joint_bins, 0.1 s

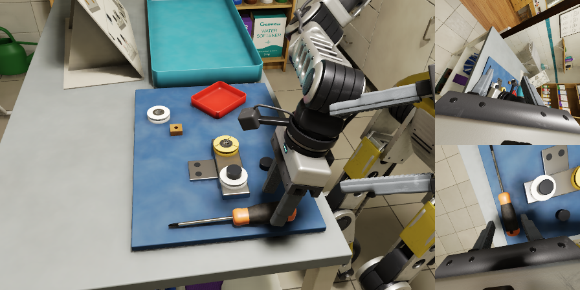R joints 60 -18 -62 61 -149 101 77, 471 129 62, 23 -6 -97, -24 -97 0, 56. L joints 29 49 6 116 -99 77 -137, 490 268 293, 67 -57 -47, -9 -69 72, 60. Torso joints 437. Camera 703 488 530, -27 -71 -65, -94 33 2

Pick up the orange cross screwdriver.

129 129 126 126 131 125 128 129 128 128 128 128 128 128 128 139 128
